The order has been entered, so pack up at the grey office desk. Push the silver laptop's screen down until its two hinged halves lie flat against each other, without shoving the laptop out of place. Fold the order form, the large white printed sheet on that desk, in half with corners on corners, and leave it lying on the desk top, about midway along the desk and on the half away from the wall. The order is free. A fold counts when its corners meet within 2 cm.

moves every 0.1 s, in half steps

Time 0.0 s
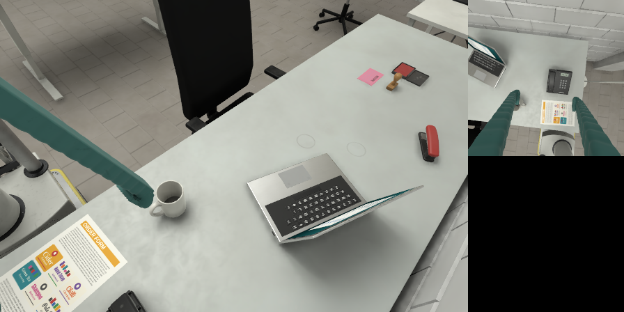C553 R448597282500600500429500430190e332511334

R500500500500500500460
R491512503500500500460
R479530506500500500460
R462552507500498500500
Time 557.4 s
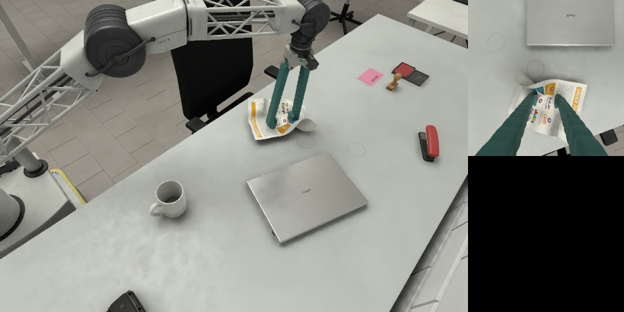C553 R555693441500600500405500470064e434589400

R499542498
hold
R499544498
hold
hold
R499542498
hold
hold
R499544498
hold
hold
R499542498
hold
hold
R499544498
hold
hold
hold
R499542498
hold
hold
R499544498
hold
hold
hold
R499542498
hold
hold
R499544498
hold
hold
hold
R499542498
hold
R499544498
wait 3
R499542498501502502509
hold
R500544500498500501500
hold
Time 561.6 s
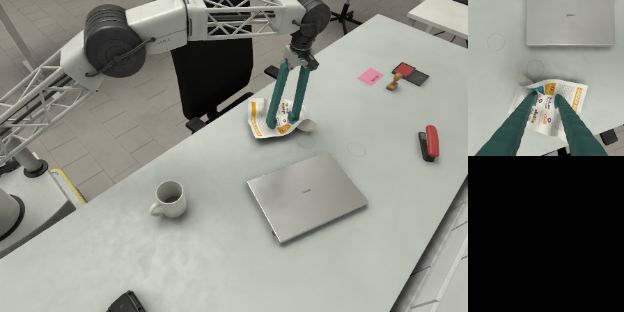C553 R555693441500600500405500470064e434589400

hold
hold
hold
R499542498
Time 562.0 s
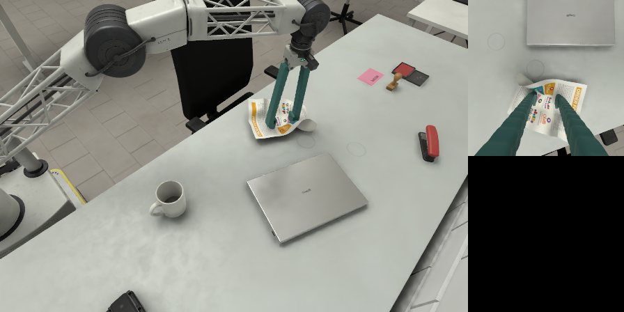C553 R555693441500600500405500470068e433589400

hold
hold
R500544500
hold
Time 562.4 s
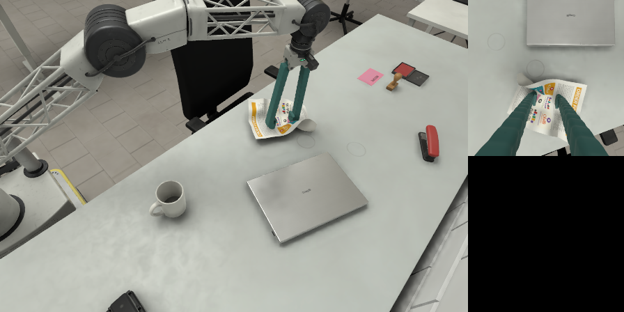C553 R555693441500600500405500470068e434589400

R500542500
hold
hold
R500544500
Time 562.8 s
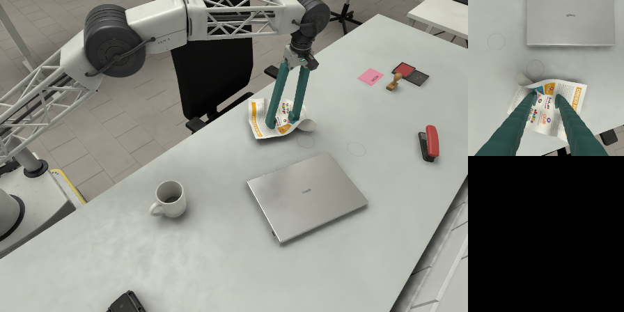C553 R555693441500600500405500470068e434589400

hold
hold
R500542500
hold
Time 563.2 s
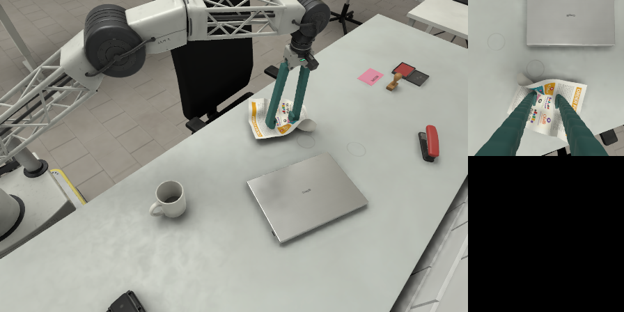C553 R555693441500600500405500470068e434589400

hold
hold
R500544500
hold
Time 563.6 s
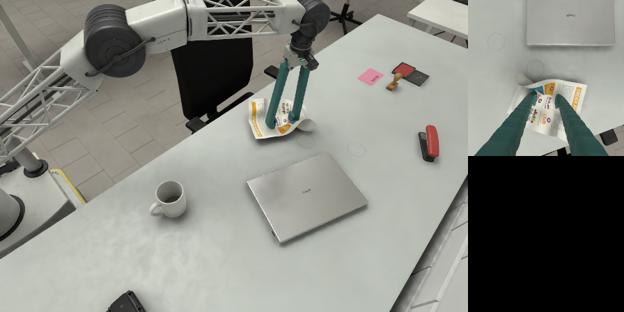C553 R555693441500600500405500470068e434589400

R500542500
hold
hold
R500544500
hold
hold
R500542500
hold
hold
hold
R500544500
hold
hold
R500542500
hold
hold
hold
R500544500
hold
hold
R500542500
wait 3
R500544500
hold
R500542500498502501508
R499544498
hold
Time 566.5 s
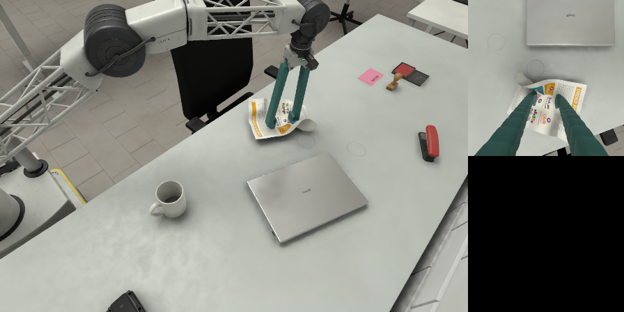C553 R555693441500600500405500470069e434589400

R501542497
hold
R502542499
R500544500501500502507
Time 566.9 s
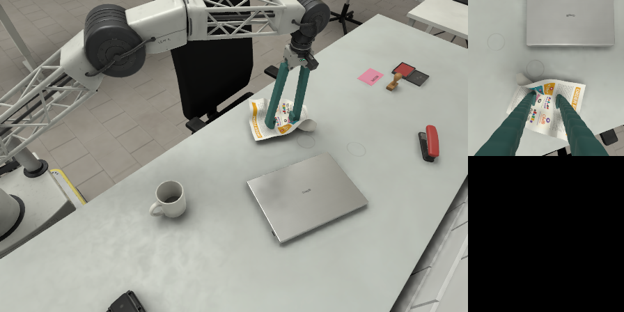C553 R555693441500600500405500470073e434589400

hold
hold
R500542500
hold
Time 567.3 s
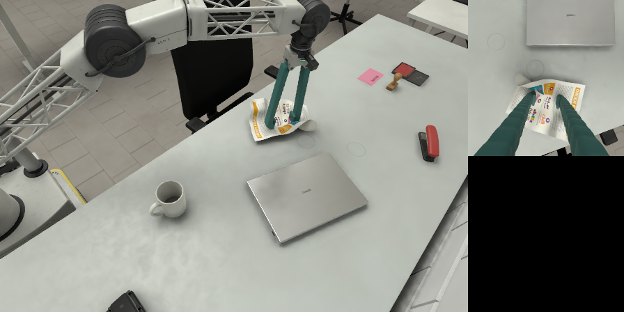C553 R555693441500600500405500470076e434589400

hold
hold
hold
R500544500
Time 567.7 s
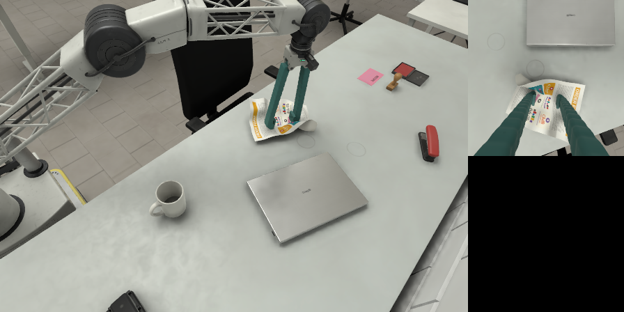C553 R555693441500600500405500470076e434589400

hold
R500542500
hold
hold
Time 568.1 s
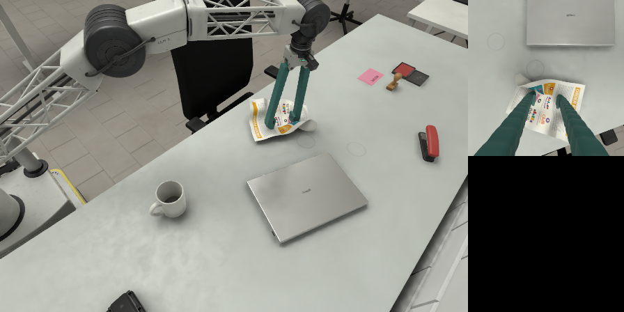C553 R555693441500600500405500470076e434589400

hold
hold
R500544500
hold
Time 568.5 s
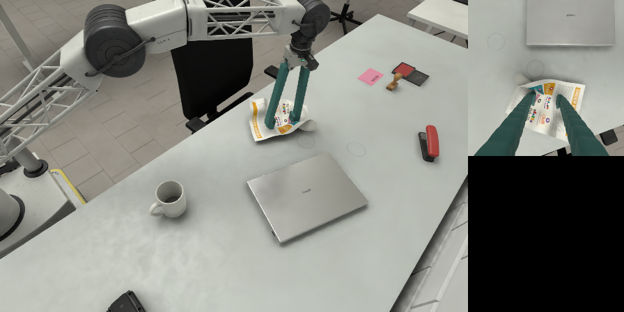C553 R555693441500600500405500470076e434589400

R500542500
hold
hold
hold
R500544500
hold
R500542500
hold
hold
hold
R500544500
hold
R500542500
hold
hold
hold
R500544500
hold
R500542500
hold
hold
hold
R500544500
hold
R500542500
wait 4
R500544500
hold
R500542500
hold
R500542500498502501508
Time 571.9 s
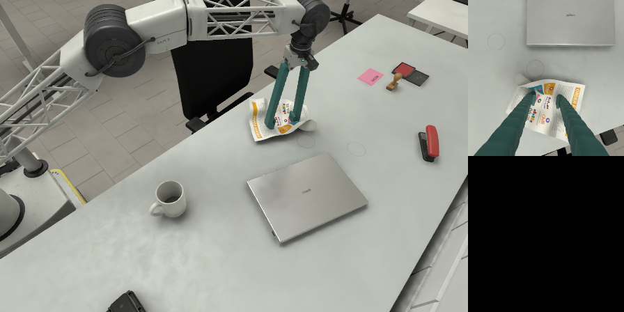C553 R555693441500600500405500470076e434589400

R502544499
hold
hold
R499542498
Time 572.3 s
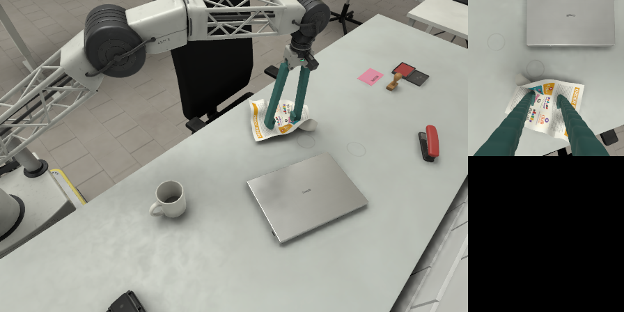C553 R555693441500600500405500470081e434589400

hold
R499542498501500502507
hold
R498544501
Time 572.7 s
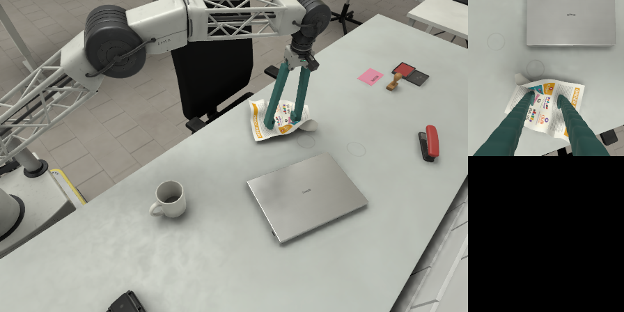C553 R555693441500600501405500470085e434589400

hold
hold
R499542498
hold
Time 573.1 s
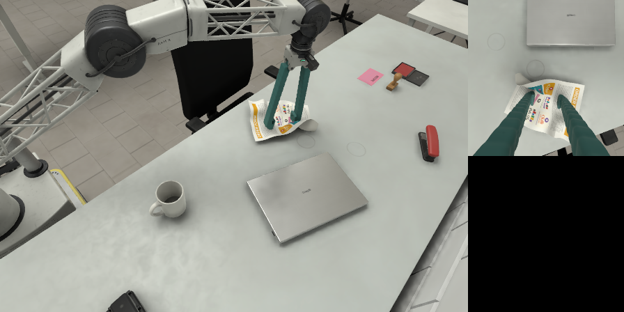C553 R555693441500600500405500470085e434589400

hold
hold
hold
hold
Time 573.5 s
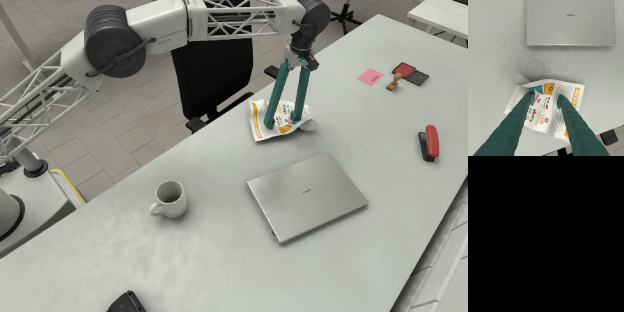C553 R555693441500600500405500470085e434589400

hold
hold
hold
hold
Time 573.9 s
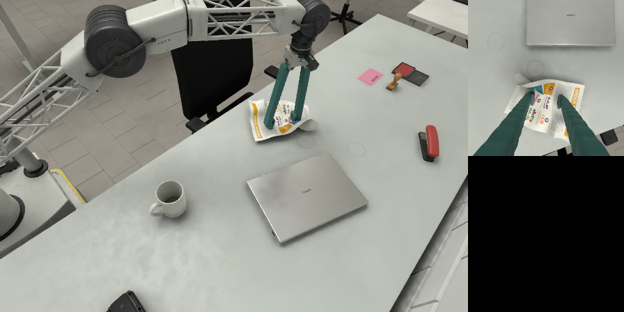C553 R555693441500600500405500470085e434589400

hold
hold
hold
hold
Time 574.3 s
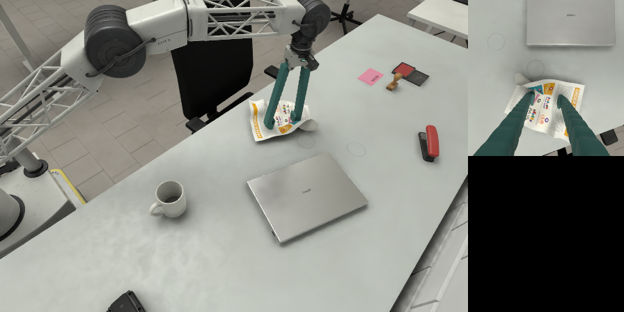C553 R555693441500600500405500470085e434589400

hold
hold
hold
hold
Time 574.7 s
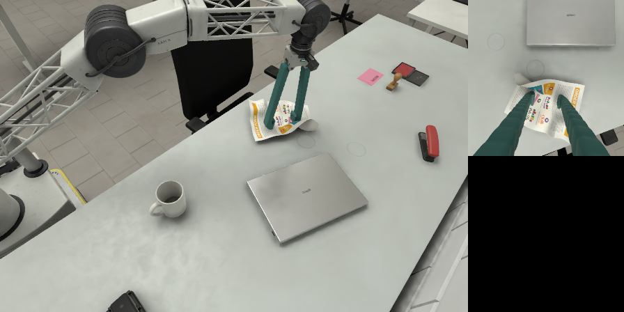C553 R555693441500600500405500470085e434589400

hold
hold
hold
hold
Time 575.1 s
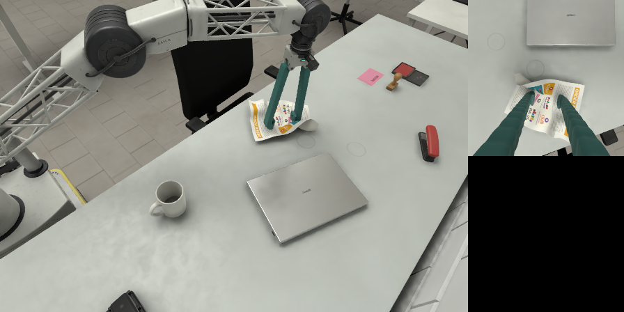C553 R555693441500600500405500470085e434589400

hold
hold
hold
hold
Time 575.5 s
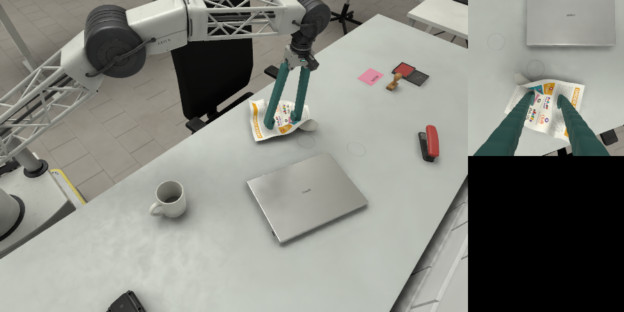C553 R555693441500600500405500470085e434589400

hold
hold
hold
hold
hold
